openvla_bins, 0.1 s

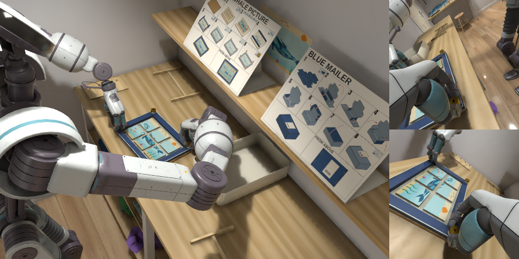R -22 64 1821, -5 74 67, -60 -56 57, 14, tips 21 41 152, 34 75 154, 8 75 154. L -363 -22 1885, -5 73 68, -64 -55 54, 13, tips 23 -41 152, 34 -75 154, 8 -75 154. Base. Camera 1342, 5 -73 -68

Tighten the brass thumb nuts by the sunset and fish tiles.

128 128 128 127 145 144 0 129 130 127 127 127 128 128 127 127 128 128 128 126 146 146 0 128 127 128 128 128 128 128 128 128 128 128 128
